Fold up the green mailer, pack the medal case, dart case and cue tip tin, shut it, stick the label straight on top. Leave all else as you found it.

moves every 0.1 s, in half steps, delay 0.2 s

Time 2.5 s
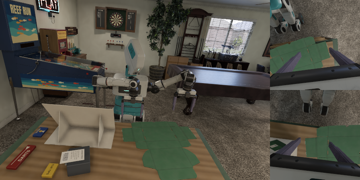C522 R506653492500600500600500498128e437598520 L604639505500600500600500498128e624587576

hold
R500496500 L500496500
R500484500e500484500 L500484500e500484500
R500470500e500468500 L500470500e500468500
R500458500e500458500 L500458500e500458500
R500450500e502454500 L500450500e498454500
R500446500e502454502 L500446500e496452499
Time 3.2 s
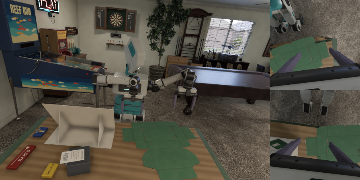C522 R506649492500600500600500498128e437594520 L604634505500600500600500498128e624583576

R500456500e502460500 L500456500e500458500
R500462500e500460500 L500462500e500460500
R500462500e500460500 L500464500e500460500
R500460500e500460500 L500460500e500460500
R500460500e500460500 L500460500e502462500
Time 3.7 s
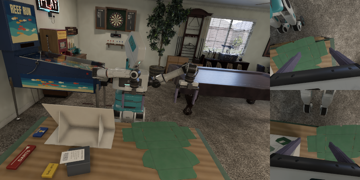C522 R506636492500600500600500498128e438582520 L604622505500600500600500498128e624571576

R500460500e500460500 L500460500e500460500
R500462500e500460500 L500462500e500460500
R500470500e498464498 L500470500e504464501
R500484500e498476498 L500484500e504478501
hold
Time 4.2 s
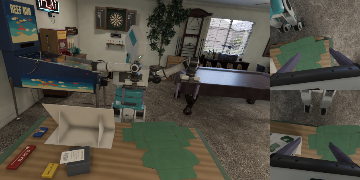C522 R506625492500600500600500498128e438571520 L604611505500600500600500498128e624560576

hold
hold
hold
hold
hold
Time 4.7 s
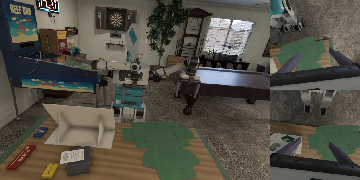C522 R506624492500600500600500498128e437568520 L604610505500600500600500498128e624557576

L499502496498502500500
L497508492496504499500
L496514487494506499500
L494518483492508501500
L493522477488510500500e507508507
L489528474484514500500e507508507
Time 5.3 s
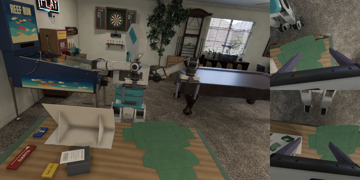C522 R506624492500600500600500498128e437568520 L603612502500600495600500494128e625558576

L482530469482516500500e509512507
L478532465480520501500e509516505
L471532462477524503500e511520506
L463532461475526503500e513522508
L453532459471528502500e513524508
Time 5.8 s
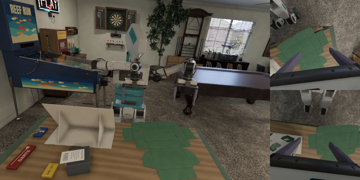C522 R506624492500600500600500498128e437568520 L599620494498598481598498479128e627561577

L443530460469532504500e515528508
L432522463465536505500e517530510
L426512462461536507500e517534512
L427494454455534508500e517536512
L437472443448528509500e517540512
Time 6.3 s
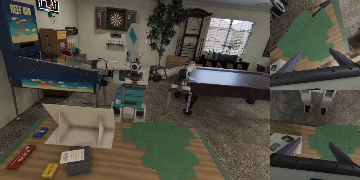C522 R506624492500600500600500498128e437568520 L584628483485588456587491452128e630567578

L454444433440522510500e518544517
L474416424434516511500e518550517
L492390422428512513500e516552516
L499376433426512510500e515554512
L496370455426516508500e513554510
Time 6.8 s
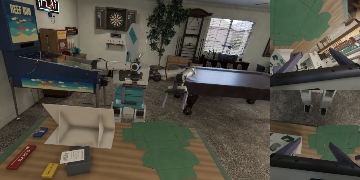C522 R506624492500600500600500498128e437568520 L571614466466552422577468445128e634577582

L485374480429520505500e510560501
L469384504429526501500e507562493
L454402528432532497500e506560489
L441422553436538494500e502558484
L426444573441542488500e501558480
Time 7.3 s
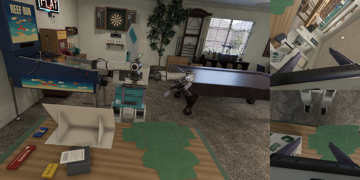C522 R506624492500600500600500498128e437568520 L566581460447493415570439462128e637590583

L416470588442544480500e499552476
L410492601439544470500e496540473
L411512609437542461500e495532475
L419530610434538453500e494522473
L428548603430534448500e495516475
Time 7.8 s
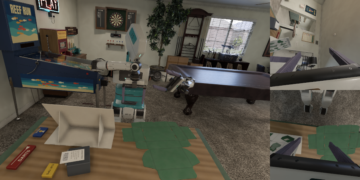C522 R506624492500600500600500498128e437568520 L544571483416469456542411482128e637604578

L439562593428530448500e494514473
L453574580430530448500e492508469
L467586566432530447500e494502471
L483592550436528447500e494500473
L497592534440526450500e492502473
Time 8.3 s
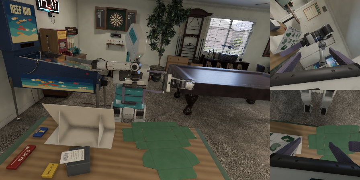C522 R506624492500600500600500498128e437568520 L527587508400500497499408539128e635608571

L508590519446524450500e490498468
L517586506450522451500e492496473
L529578494454520453500e491492475
L536568485458518454500e493490477
L539558479463516457500e493490477
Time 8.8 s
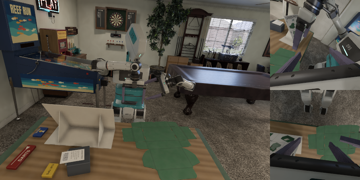C522 R506623492500600500600500498128e437568520 L528611515412548506478448583128e633607564

L540546475467514459500e495492479
L542538473471512464500e492490481
L540528471474510466500e494488483
L538522473478508471500
L533516476481506475500
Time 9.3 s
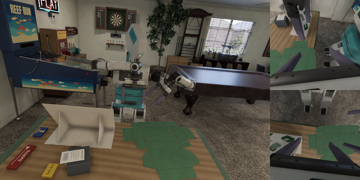C522 R506623492500600500600500498128e437568520 L539625508437577496478487597128e631605558

L529510480485504478500
L522506483488502482500
L516504488491502489500
L511502493495502493500
hold
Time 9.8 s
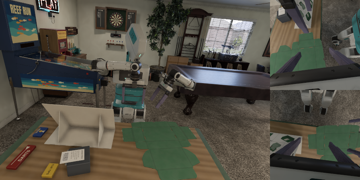C522 R506624492500600500600500498128e437568520 L547628502453587486482506598128e630603555

hold
R496502501500504498460 L500500500
R473504506499524494460
R446504511498546488460
R432504513498556484500
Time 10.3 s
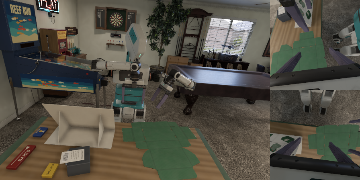C522 R506624492501600500600499494128e437568520 L548628502455588485483508598128e630603555

R432506513500556484460
R436506514502556484464
R436506514504556482500
R434506513504556482500
R432506513506554483500e413514551
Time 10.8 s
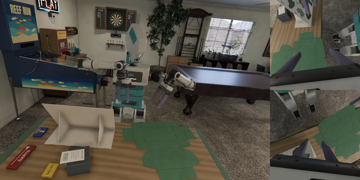C522 R488625496515599494582484445060e411569525 L548628502455588485483508598128e630603555

R434504513509554481500e416516557
R434504513511554479500
R434504513511554479500
R434506513513552480500
R434506513515552480500
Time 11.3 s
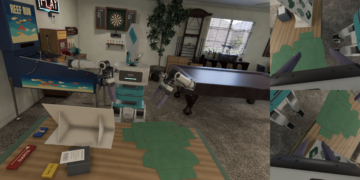C522 R469627500529595489539478411060e386575540 L548628502455588485483508598128e630603555

R434506513515552480500
R434504513517552478500
R438504512517546478500
R463502507510528487500
R490502503
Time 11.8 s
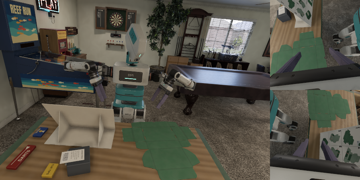C522 R451628503542589484487488402060e369585561 L548628502455588485483508598128e630603555

hold
R500500500
hold
R500500500500500500500 B500500497
B500500491
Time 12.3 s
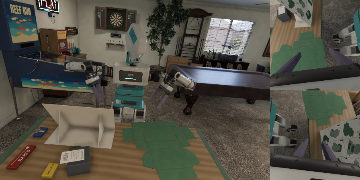C522 R448628504544588483479492403060e366588567 L548628502455588485483508598128e630603555

B500500485
B500500479
R498500500 L498500500 B500500472
B500500466
B500500461
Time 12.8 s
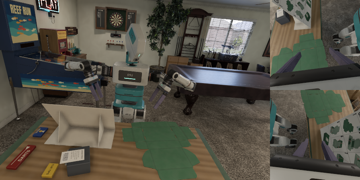C522 R443628507543588481474492404060e365588572 L542628499454588487488508599128e628603549

B500500456
B500500450
R500500502 B500500445
L498500500 B500500441
B500500436
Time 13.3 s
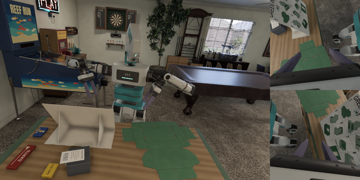C522 R427628518539588474458492410060e362588594 L524628494453588495505508600128e618603530

B500500432
B500500429
B500500426
B500500423
B500500421
